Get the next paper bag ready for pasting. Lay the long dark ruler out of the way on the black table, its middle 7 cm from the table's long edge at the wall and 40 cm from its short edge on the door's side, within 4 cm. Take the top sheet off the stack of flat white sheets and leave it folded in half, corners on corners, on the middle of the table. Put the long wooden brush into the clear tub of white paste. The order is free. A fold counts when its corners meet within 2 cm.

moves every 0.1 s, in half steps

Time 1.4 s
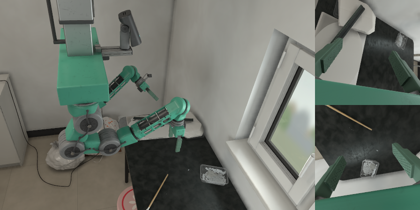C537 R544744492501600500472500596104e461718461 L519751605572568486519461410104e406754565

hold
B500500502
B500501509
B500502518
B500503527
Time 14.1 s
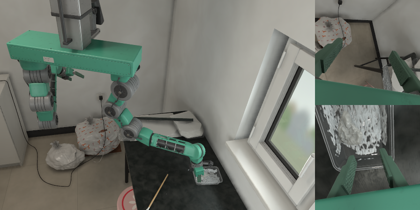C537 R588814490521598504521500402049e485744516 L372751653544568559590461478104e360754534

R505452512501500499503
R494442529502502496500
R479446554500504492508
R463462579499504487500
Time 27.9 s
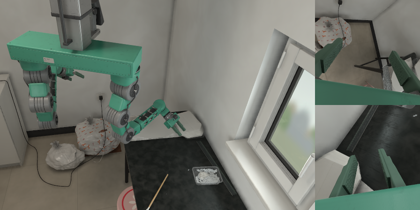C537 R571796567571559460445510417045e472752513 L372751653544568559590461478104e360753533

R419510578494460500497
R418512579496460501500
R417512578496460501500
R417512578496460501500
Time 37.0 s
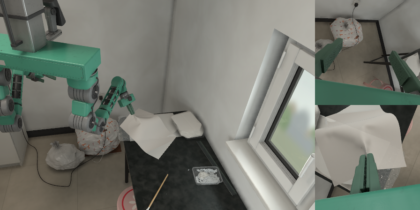C537 R483780588544582464432504427001e431744521 L325751641545567559589461477104e312753521

R512466489506536513500
R516462491511532515500
R522456494518526514500
R529448496523522514500
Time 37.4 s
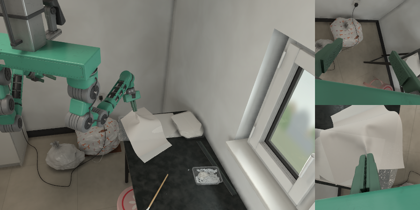C537 R487772586526589463417501444001e435732523 L325751641545567559589461477104e312753521

R534444496529520514500
R540442499532520514500
R540442499530518513500
R543440499530518513500
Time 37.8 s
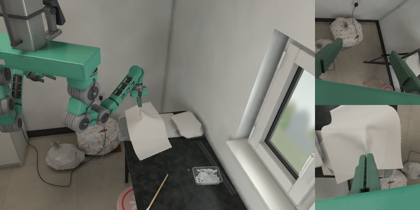C537 R493762586514597478410503456001e438727522 L325751640545567559589461477104e312753521

R544442501532520514500
R544444501530520516500
R542444502530518513500
R544444501532514512500
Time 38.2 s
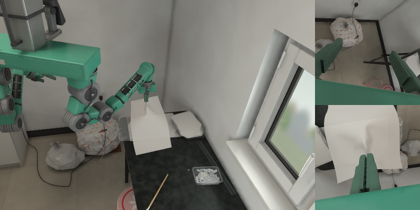C537 R502749586502600499405501469001e443722522 L325751640545567559589461477104e312753521

R547442501535508512500
R551442500535504512500
R552442501536502510500
R547448501535500509500e536494495 Le500502500
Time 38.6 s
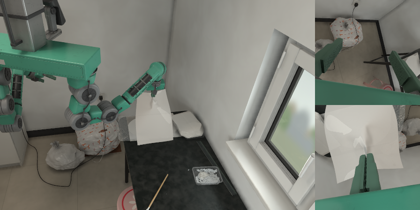C537 R514736586493596526403500474001e451721522 L325751640545567559589461477104e312753521

R541452501532500509500e532492493
R533464500525500507500e524494494
R524474500520500504500e519498497
R511488501e509500498
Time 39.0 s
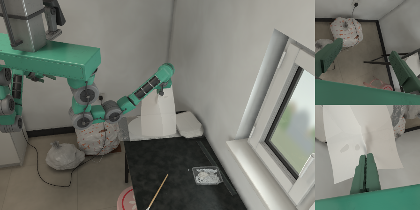C537 R520728586488590543403500474001e456720521 L325751640545567559589461477104e312753522

Re503500500
hold
hold
hold
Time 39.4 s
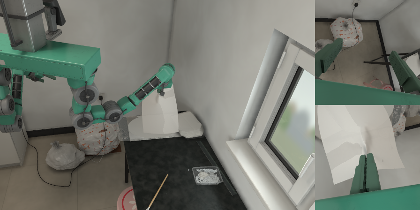C537 R521727586488588545403500474001e457720520 L325751640545567559589461477104e312753522

R504508480
R511518458
R519530432
R521536416
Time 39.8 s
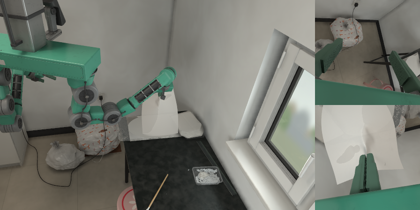C537 R523731578488588545403500474001e455721517 L325751640545568559589461477104e312753522

R525540405
R525540399496500498500
R527542395490500498500
R527538398487500498500
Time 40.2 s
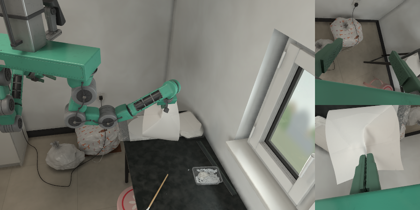C537 R529739558489590543403501474001e452721511 L325751640545568559589461477104e312753522

R527536401487502498500
R525532408489502497500e502500485
R518526427490500498500e505506488 Le499496499
R514516453493500498500
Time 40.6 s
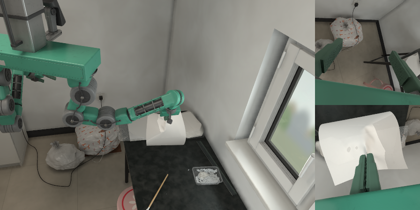C537 R533746539490593536403500474001e452721508 L325751640545568559589461477104e312754522

R508508474
hold
hold
hold
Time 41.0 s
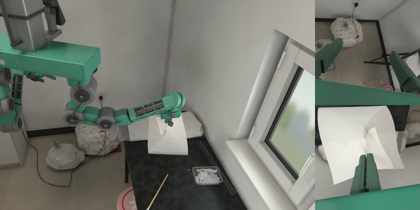C537 R535747536491593535403500474001e452721507 L325751640545568559589461477104e312753521

hold
hold
hold
R500508503493494498500
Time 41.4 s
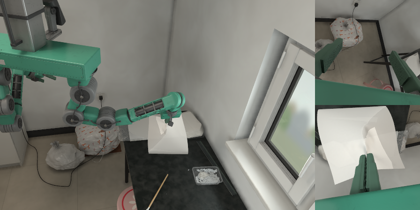C537 R535747536491593535403500474001e452721507 L325751640545568559589461477104e312753521

R500520503489488497500
R500530506483480496500
R500538506479476495500
R501542510476474492500
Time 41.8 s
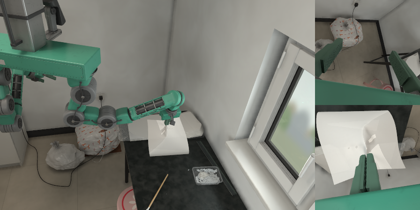C537 R535753537490597520408499460001e452720509 L325751640545568559589461477104e312753521

R499548511474474492500
R499550511470484487500
R502550511466496483500
R504552513466502480500
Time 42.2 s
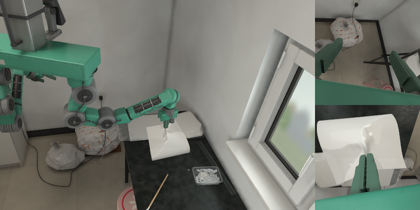C537 R535764539499600497412498452001e449725512 L325751640545568559589461477104e312753521

R505554514466504480500
R506556513467506481500
R508558512466506483500
R511562509464510484500
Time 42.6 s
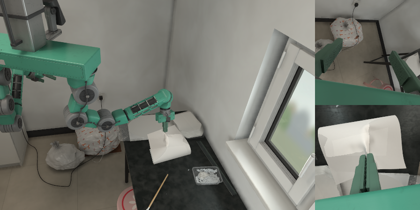C537 R536776542511596473410498456001e447731515 L325751640545568559589461477104e312753521

R512564505465512485500
R514562504467514484500
R514564504467514484500
R512566505467514484500
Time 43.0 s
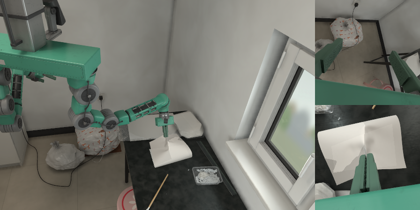C537 R539789543517584449406498466001e450735521 L325751640545568559589461477104e312753521

R511570506467514487500
R510570505468512488500
R510564505469510490500
R507552502476508492500
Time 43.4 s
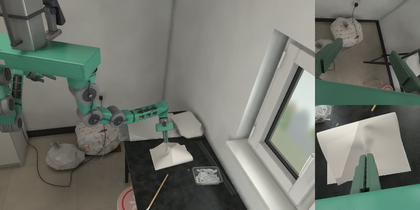C537 R541803544518568429403499475001e458735530 L325751640545567559589461477104e312753521

R504536502483504493500
R501518501492502497500
hold
hold
hold
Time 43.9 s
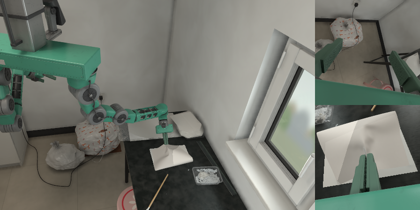C537 R542807544518564425403500476001e462734534 L325751640545568559589461477104e312753521

hold
R508510506
R518520514
R525524518
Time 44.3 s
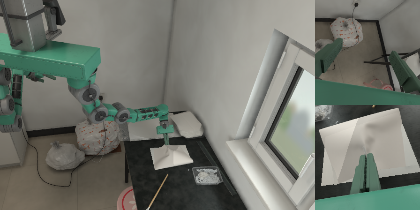C537 R544809546518564425403500476001e464733536 L325751640545568559589461477104e312753521

R527524521
R523524517
R518518514
R510510508
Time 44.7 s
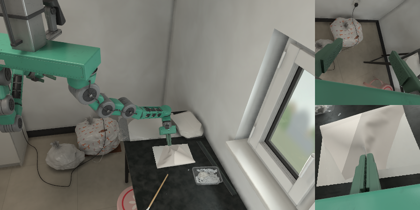C537 R548814549518564425403500476001e472728543 L325751641545567559589461477104e312753521

hold
R500502500
hold
hold
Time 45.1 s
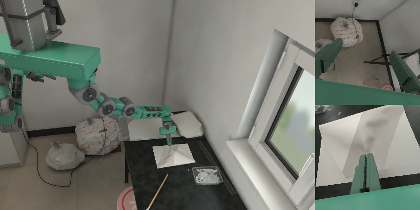C537 R548814549518564425403500476001e473728543 L325751640545568559589461477104e312753521

hold
hold
R500484503503502500500
R500466503506504500500
R503452506510504502500
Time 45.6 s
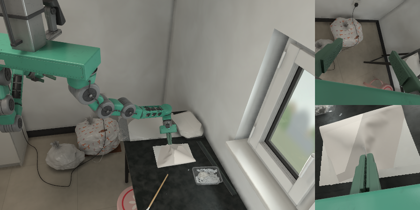C537 R549811550517566427403500477001e471729542 L325751641545568559589461477104e312753521

R504448507511506503500
R509448516513508502500
R512454522513510502500e514472504 Le500502500
R512466522511510503500e519472510
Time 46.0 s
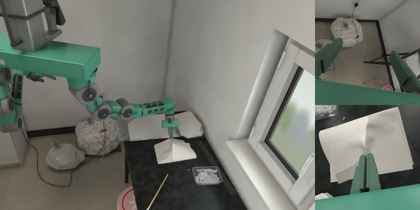C537 R550800553513572432402500482001e471727540 L325751640545568559589461477104e312753521

R512474519508508503500e518476508
R507486510504504502500e510490505
R501494504e504494502
R497500500500502500500e500500500
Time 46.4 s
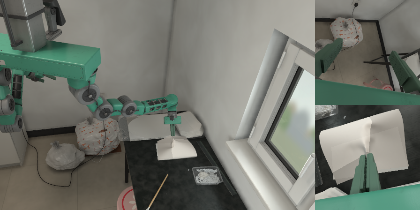C537 R552797555509575435401500485001e473724541 L325751641545567559589461477104e312754522

Re500498500
hold
hold
hold
hold
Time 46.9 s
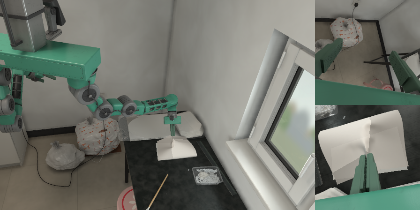C537 R551797555509575435401500486001e473723541 L325751640545568559589461477104e312754522

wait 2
R479502503
R456502505
R432506508
R427508512
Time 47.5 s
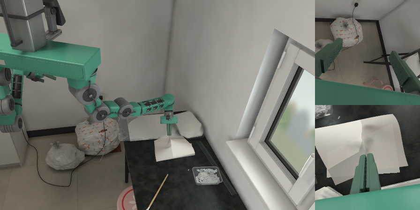C537 R543797556509575435401500486001e467727539 L325751640545568559589461477104e312754522

R441508521
R461508532
R480508537
R488510535
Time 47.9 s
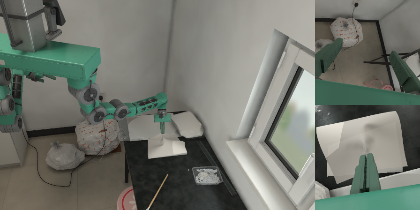C537 R534799562509575435401500486001e462729539 L325751640545568559589461477104e312754522

R491510529497502500500
R494508524
R496504517
R498502507500498500500
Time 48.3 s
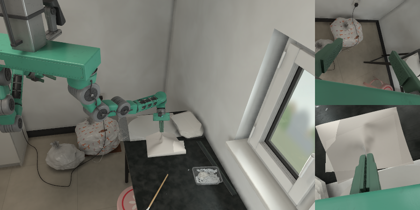C537 R533800567509574434401500487001e464727544 L325751641545567559589461477104e312754522

R500502500
R501502499500500500500
hold
R500498500
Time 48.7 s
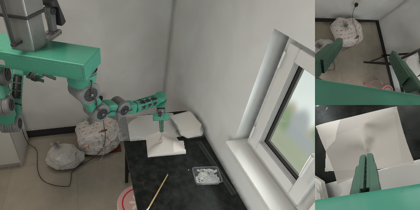C537 R533801567510574434401500486001e464727544 L325751640545568559589461477104e312754522

hold
hold
hold
hold
hold
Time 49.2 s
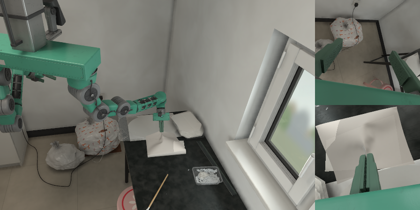C537 R533801567510574434401500486001e464727544 L325751640545568559589461477104e312754522

R501508504498500507500
R502516509495500512500
R502518511493500517500
R501520513493500517500
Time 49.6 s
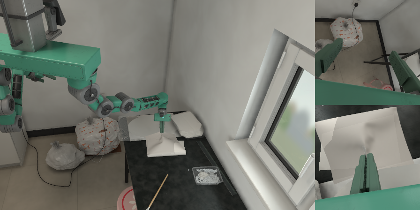C537 R533803569504573431401492486001e469724549 L325751640545567559589461477104e312754522

R501522510494500511500
R501520507e520482525
R501512504499500499500e508498512 Le500494497
Re501504504
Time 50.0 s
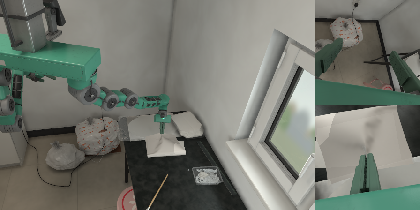C537 R533807570501570429402487486001e474719554 L325751641545567559589461477104e312754522

R500500500
hold
hold
R500500500
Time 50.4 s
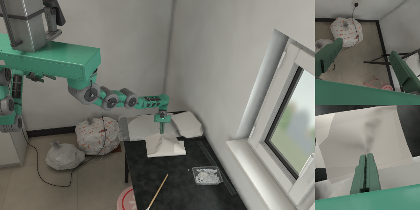C537 R533807570501570429402488486001e474719554 L325751640545568559589461477104e312753521

hold
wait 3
L500502500
Re499508499 L500508500e500508500
Re495518494 L500514500e500516503
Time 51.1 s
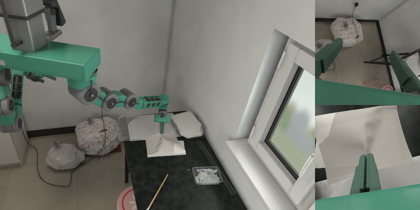C537 R533807570501570429402488486001e474720554 L325752640545568559589461477104e312753521

R500500500e493526493 L500518500e500522503
R500498500e493526493 L500522500e500522500
Re495520494 L500530500e500522497
Re497516497 L500530500e502518496
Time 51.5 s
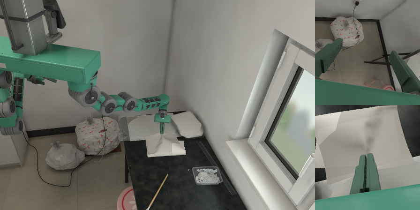C537 R533807570501570429402488486001e472725552 L325757641545568559589461477104e312758521

Re499512499 L500524500e502514496
Re499510499 L500514500e500512500
Re500508500 L500510500e500510500
Re500508500 L500510500e500508500
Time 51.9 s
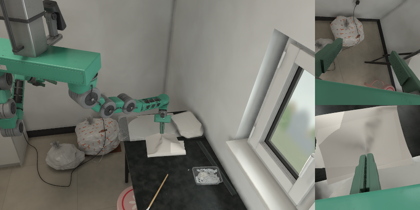C537 R533807570501570429402488486001e472727552 L325760640545568559589461477104e312761521

Re500506500 L500506500e500506500
Re500504500 L500504500e500506503
Re500504500 L500504500e500506500
Re501504501 L500506500e500506500
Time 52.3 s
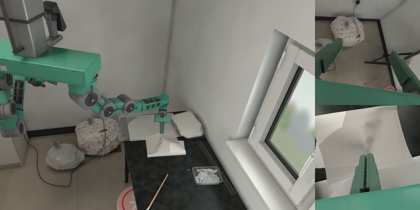C537 R533807570501570429402488486001e471728551 L325761641545567559589461477104e312762521

Re501504501 L500506500e500506500
Re500504500 L500506500e500506500
Re500504500 L500506500e500504500
Re501502501 Le500504500
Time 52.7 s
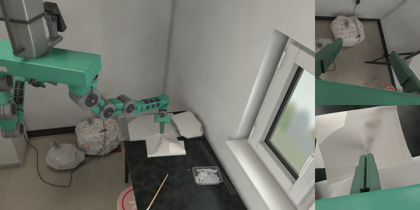C537 R533807570501570429402488486001e471729551 L325763641545568559589461477104e312763521

Re501502501 L500502500e500504500
Re501502501 L500502500e500504500
Re501502501 L500504500e500504500
Re501502501 L500506500e500504500
